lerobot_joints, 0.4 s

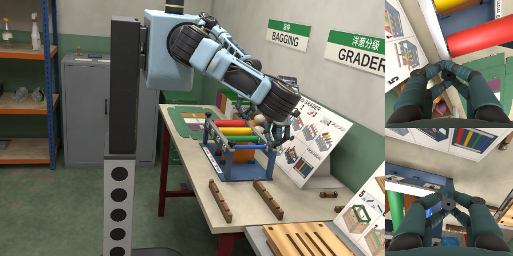R joints 63 31 -80 97 66 -89 139, 454 -89 151, 1 0 -100, 27 -96 1, 0, tips 19 -5 129, 19 2 129, -19 5 130, -19 -2 129. L joints 100 50 -125 106 -91 62 -142, 448 232 152, 0 0 -100, -96 29 0, 0, tips 20 -2 127, 19 -10 132, -19 1 127, -19 9 132. Torso joints 812. Base. Camera -127 -1169 620, 22 91 -35, 98 -20 10
{"right_j1.pos": 62.9, "right_j2.pos": 30.6, "right_j3.pos": -79.7, "right_j4.pos": 97.0, "right_j5.pos": 66.0, "right_j6.pos": -88.8, "right_j7.pos": 139.0, "right_grip.pos": 0, "right_thumb_x.pos": 19.5, "right_thumb_y.pos": -5.3, "right_thumb_z.pos": 128.5, "right_index_x.pos": 18.6, "right_index_y.pos": 2.0, "right_index_z.pos": 128.7, "right_middle_x.pos": -18.6, "right_middle_y.pos": 4.9, "right_middle_z.pos": 130.0, "right_ring_x.pos": -18.6, "right_ring_y.pos": -1.6, "right_ring_z.pos": 128.6, "left_j1.pos": 100.2, "left_j2.pos": 50.2, "left_j3.pos": -125.2, "left_j4.pos": 106.0, "left_j5.pos": -91.4, "left_j6.pos": 61.8, "left_j7.pos": -142.5, "left_grip.pos": 0, "left_thumb_x.pos": 20.0, "left_thumb_y.pos": -2.0, "left_thumb_z.pos": 127.4, "left_index_x.pos": 18.6, "left_index_y.pos": -9.8, "left_index_z.pos": 132.5, "left_middle_x.pos": -18.6, "left_middle_y.pos": 0.9, "left_middle_z.pos": 127.4, "left_ring_x.pos": -18.6, "left_ring_y.pos": 9.1, "left_ring_z.pos": 132.2, "t1.pos": 811.6, "forward.pos": 0.0, "left.pos": 0.0, "turn_left.pos": 0.0}

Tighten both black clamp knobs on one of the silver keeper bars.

{"right_j1.pos": 60.5, "right_j2.pos": 30.1, "right_j3.pos": -77.1, "right_j4.pos": 97.0, "right_j5.pos": 64.2, "right_j6.pos": -90.4, "right_j7.pos": 163.2, "right_grip.pos": 0, "right_thumb_x.pos": 19.0, "right_thumb_y.pos": 10.6, "right_thumb_z.pos": 119.6, "right_index_x.pos": 18.6, "right_index_y.pos": -21.9, "right_index_z.pos": 112.3, "right_middle_x.pos": -18.6, "right_middle_y.pos": -22.4, "right_middle_z.pos": 112.0, "right_ring_x.pos": -18.6, "right_ring_y.pos": 22.1, "right_ring_z.pos": 112.6, "left_j1.pos": 100.0, "left_j2.pos": 50.2, "left_j3.pos": -125.3, "left_j4.pos": 106.2, "left_j5.pos": -91.6, "left_j6.pos": 61.7, "left_j7.pos": -167.3, "left_grip.pos": 0, "left_thumb_x.pos": 18.5, "left_thumb_y.pos": -15.6, "left_thumb_z.pos": 119.3, "left_index_x.pos": 18.6, "left_index_y.pos": 22.5, "left_index_z.pos": 111.6, "left_middle_x.pos": -18.6, "left_middle_y.pos": 21.7, "left_middle_z.pos": 112.9, "left_ring_x.pos": -18.6, "left_ring_y.pos": -22.4, "left_ring_z.pos": 111.0, "t1.pos": 813.2, "forward.pos": 0.0, "left.pos": -0.1, "turn_left.pos": 0.0}
